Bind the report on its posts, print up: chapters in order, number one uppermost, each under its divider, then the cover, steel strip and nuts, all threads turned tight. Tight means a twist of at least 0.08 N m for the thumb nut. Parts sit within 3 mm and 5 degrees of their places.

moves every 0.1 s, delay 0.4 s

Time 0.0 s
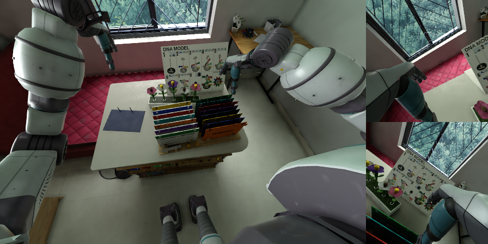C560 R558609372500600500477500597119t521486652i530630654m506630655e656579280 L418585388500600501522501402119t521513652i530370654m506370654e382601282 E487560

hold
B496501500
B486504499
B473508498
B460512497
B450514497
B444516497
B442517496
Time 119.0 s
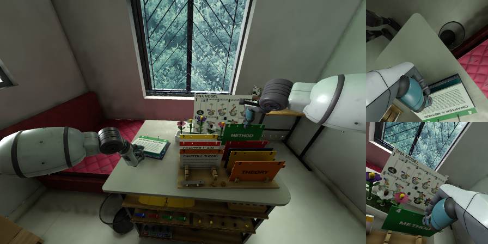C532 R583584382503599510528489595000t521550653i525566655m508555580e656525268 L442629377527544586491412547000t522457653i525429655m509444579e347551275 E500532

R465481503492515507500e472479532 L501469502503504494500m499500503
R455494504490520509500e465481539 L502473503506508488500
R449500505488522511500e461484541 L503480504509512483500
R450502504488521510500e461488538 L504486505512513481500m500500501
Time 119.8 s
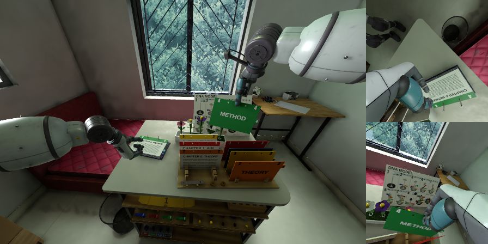C532 R562556383487599496555511583000t521550652i525566655m508556579e639508284 L444613377543537583484413547007t521462654i524422655m508446592e342547267 E500532

R464502502491516508500 L504492506511512484500
R462503502491516509500 L506492506512514484500
R460503502491517510500e472504520 L507491507514516484500
R456503502490520510500e470503519 L508489509516518485500
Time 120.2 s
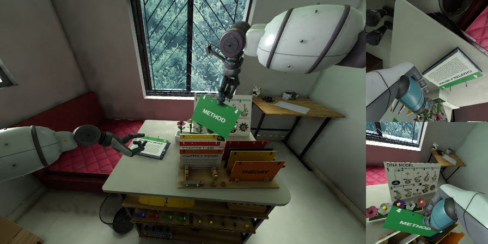C532 R543557384471595487573530561000t521550652i525566655m508556579e625505297 L447607378565508576467413537007t521461654i524422655m508446593e338553259 E500532

R451503502489522511500e468506520 L509486510519521486500
R449503502488522512500e468507519 L510485511520523487500
R451504502488522512500 L511486512520522488500
R458503501490519511500 L511487511517519489500
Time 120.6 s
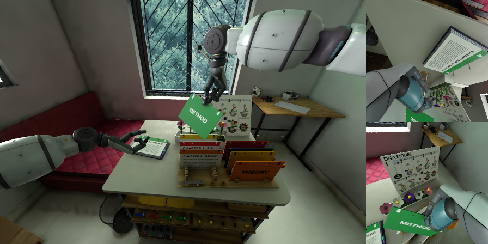C532 R526557385455588484580548536000t521550652i525566655m508556579e613506306 L450602381577480560454416531007t521461654i524422655m508446593e340567259 E500532

R467502501492515508500 L510489508514516491500
R480501500495509505500 L507492504509510495500
R490500499498504503500 L504496502505505497500
L501498500
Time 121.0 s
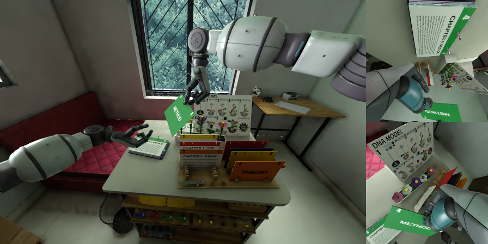C532 R503558386436576488577564499000t521550652i525566655m508556579e600509314 L455594383585452523448418524007t521461654i524422655m508446593e351581270 E500532

R500499499500500501500
hold
hold
hold
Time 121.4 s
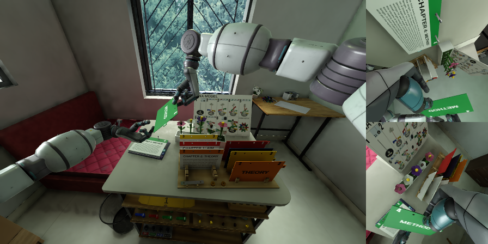C532 R492559386429570493570569482000t521550652i525566655m508556579e594512317 L457590385582443502444420521007t521461654i524422655m508446593e360586280 E500532

hold
L502496500501500501500
L505492501
L509488502501500502500
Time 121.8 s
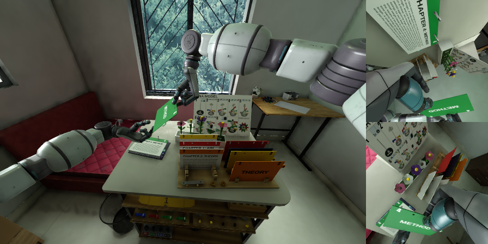C532 R492558386428569493569570482000t521550652i525566655m508556579e594513317 L457590385582443501444420521007t521461654i524422655m508446593e361586280 E500532

L513487501501500502500
L514487501501500502500
Rt503513496 L513488501
L510490501
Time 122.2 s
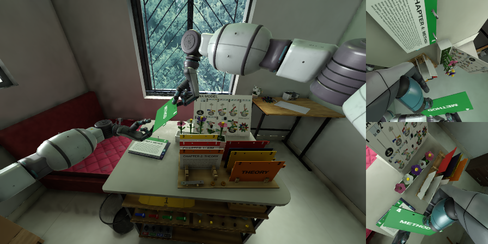C532 R492558386428569493569570482000t521550652i525566655m508556579e595513317 L459588385583444501445419520007t521461654i524422655m508446593e361586281 E500532

L507494500t501496500i500502500
Lt500493500i500505500
Li500505500
Lt500494500i500506500
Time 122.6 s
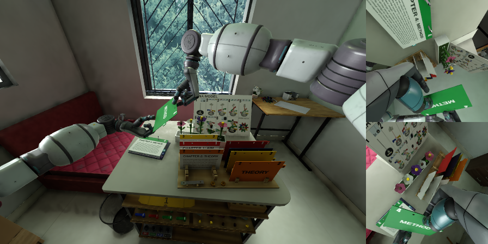C532 R492558386428569493569570482000t521550653i525566655m508556579e594513317 L464582386584445500447418519007t521461654i524422655m508446593e361584283 E500532

L500500500t500494499i501505500
Lt500494499i501506500
Rt502510497i502489496 Lt500498500i501505500
Rt501503499i501496499 Lt501493498i501508497m500500498
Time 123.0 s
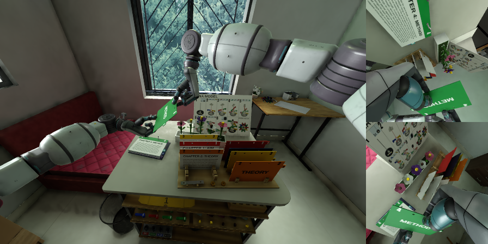C532 R492558386428569493569570482000t521550653i525566655m508556579e594513317 L466581385584445500446418519000t521455654i524427655m508446593e362583283 E500532

Rt500499500i500501500 Lt502484494i503516493m500501496
Lt503478491i504520491
Ri500501500 Lm500500496
Rt500499500 Lt502480492i502521491m500500496
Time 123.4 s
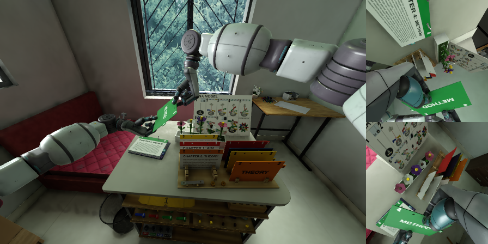C532 R492558386428569493569570482000t521549653i525566655m508556579e595513317 L466581385584446500446418519000t521451654i525432656m508446593e362583283 E500532

Rt500497500i499503500 Lm500500496
Rt500496499i499504499 Lm501500496
hold
Rt501499500i500503500m500498504 Lt503481492m500500496
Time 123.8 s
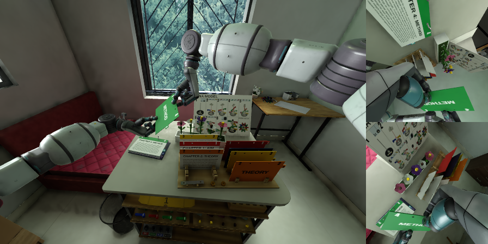C532 R492558386428569493569570482000t521547653i525568655m508556579e595513317 L466581385584445500447418519000t522448652i529433655m508446588e362583283 E500532

R501500500m500497506
R504497501t500500501m500499508
R508493501 L500500500500499500500t504481493m500499498
R513488501501498499500m500500503e506491495 L497502498498496502500
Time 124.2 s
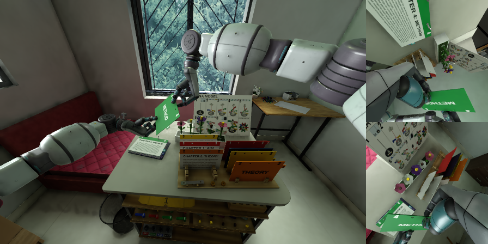C532 R492558386428569493569570482000t521544652i524571654m508555579e595513317 L466581385584446500447418519000t522448652i529433655m509446583e362583283 E500532

R515486501502495499500m500500503 L494504495496493505500
R512490501505488497500m500500503 L489506490493488508500i500521490m500499499
R508498501507481495500m500500503 L485510487490483511500
R504503500509476494500m500501503 L482512486489480513500
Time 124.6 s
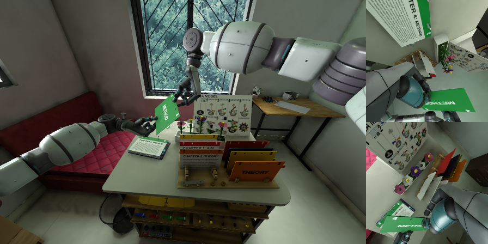C532 R495557386428569493569570482000t521543653i524573655m508554588e596512317 L466581385584446501447418519000t522448652i529433655m509446580e361583283 E500532

R501506500511473494500e499495499 L482512486488479514500e469463466
R501508500512471493500e500495498 L484512486487479515500t505481492i498521491
R502508499512471493500e502497498 L485511486487479515500
R501508499511474493500e503498498 L486511487488481513500i501520491
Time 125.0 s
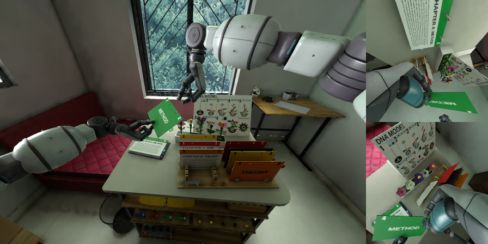C532 R500554387435574483574567504000t521543653i524573655m508553591e597510315 L461586383588459525454413518000t523448653i531434655m509445578e351578272 E500532

R500506499511477494500e505497497 L487509489489483512500t509479492i504519492
R500506499511478494500e506498497 L488510490489483512500
R500506498511479494500e508498496 L489509491490483512500i500520491
R501506498512480494500e510498495 L489509491490483511500
